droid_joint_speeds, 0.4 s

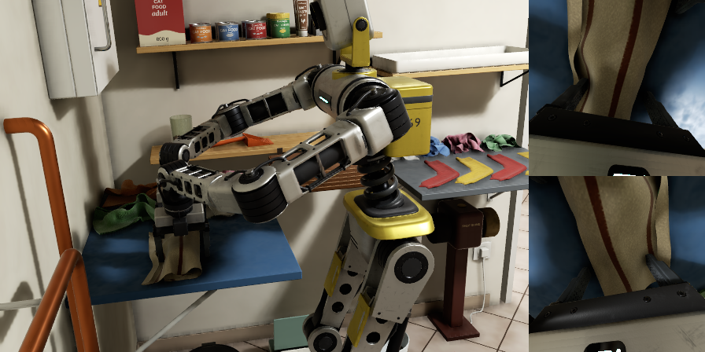R joints 68 24 -82 84 70 -86 -32, 475 -91 20, 0 0 -100, 100 1 0, 98. L joints 68 22 -82 82 74 -80 -30, 472 45 20, 0 -14 -99, -100 -1 0, 98. Torso joints 444. Base. Camera 418 1219 588, -12 -94 -31, -99 14 -5

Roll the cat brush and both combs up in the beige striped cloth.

[0.00, 0.00, 0.00, 0.00, 0.00, 0.00, 0.00, 0.16, 0.00, 0.00, 0.00, 0.00, 0.00, 0.00, 0.00, 0.16, 0.000, 0.000, 0.000, 0.000]
